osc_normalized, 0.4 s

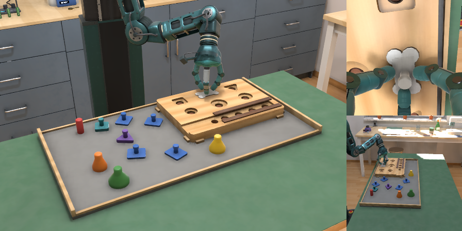R 323 245 67, 0 0 -100, -88 48 0, 28, tips 0 -23 152, 19 11 152, -19 11 152. Base. Camera 1495 -284 699, -82 28 -50, 33 94 -2

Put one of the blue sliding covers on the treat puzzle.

[0.018, -0.066, 0.137, -0.001, 0.000, -0.056, 0.61, 0.000, 0.000, 0.000, 0.000, 0.000, 0.000, 0.000, 0.000, 0.000, 0.000, 0.000, 0.000]
